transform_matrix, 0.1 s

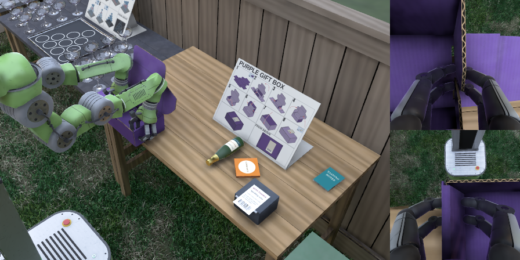R 492 -119 807, -42 0 -91, 0 100 0, 19, tips 19 -18 129, 18 17 128, -18 22 129, -18 -18 129. L 542 113 794, -19 8 -98, 5 100 7, 0, tips 19 9 146, 18 -5 143, -18 -6 139, -18 8 140. Base. Camera -181 -1188 2033, 49 53 -69, 73 -68 0
right matrix: -0.907 0.002 -0.421 0.492 0.002 1.000 0.001 -0.119 0.421 0.000 -0.907 0.807; gripper: 0.019; thumb: 0.019 -0.018 0.129; index: 0.018 0.017 0.128; middle: -0.018 0.022 0.129; ring: -0.018 -0.018 0.129
left matrix: -0.981 0.051 -0.186 0.542 0.036 0.996 0.081 0.113 0.189 0.073 -0.979 0.794; gripper: 0.000; thumb: 0.019 0.009 0.146; index: 0.018 -0.005 0.143; middle: -0.018 -0.006 0.139; ring: -0.018 0.008 0.140
base: 0.000 0.000 0.000

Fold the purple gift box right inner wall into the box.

right matrix: -0.906 0.004 -0.424 0.493 0.006 1.000 -0.004 -0.124 0.424 -0.006 -0.906 0.806; gripper: 0.004; thumb: 0.019 -0.009 0.125; index: 0.018 0.002 0.121; middle: -0.018 0.004 0.121; ring: -0.018 -0.003 0.122
left matrix: -0.975 0.049 -0.215 0.537 0.033 0.996 0.079 0.114 0.218 0.070 -0.973 0.779; thumb: 0.018 -0.005 0.140; index: 0.018 0.008 0.137; middle: -0.018 0.004 0.137; ring: -0.018 -0.004 0.137
